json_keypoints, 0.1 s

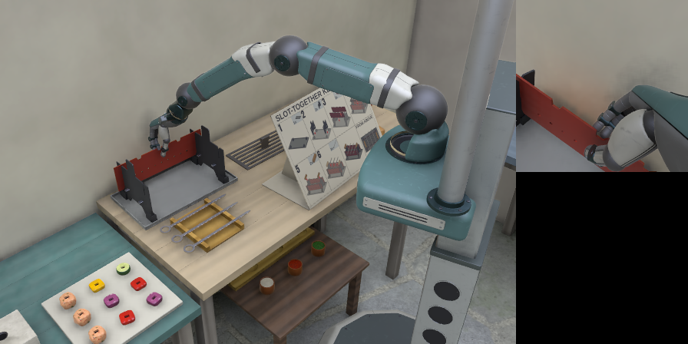R 818 64 118, 1 25 -97, 96 -29 -7, 21, tips 15 29 124, 21 65 126, 4 64 125. Base. Camera -146 1130 1042, 40 -70 -59, -88 -48 -2
{"arm": {"points": [816.5, 33.8, 234.3, 798.2, 69.8, 119.5, 836.9, 58.2, 116.8], "thumb": [14.6, 29.0, 124.2], "index": [20.6, 64.7, 125.7], "middle": [4.4, 64.5, 124.9]}, "base": [0.0, 0.0, 0.000]}

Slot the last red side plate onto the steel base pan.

{"arm": {"points": [816.6, 34.0, 251.6, 798.3, 70.0, 136.8, 836.7, 58.4, 134.1], "thumb": [14.5, 28.7, 123.5], "index": [20.7, 64.6, 125.7], "middle": [4.5, 65.3, 124.9]}}
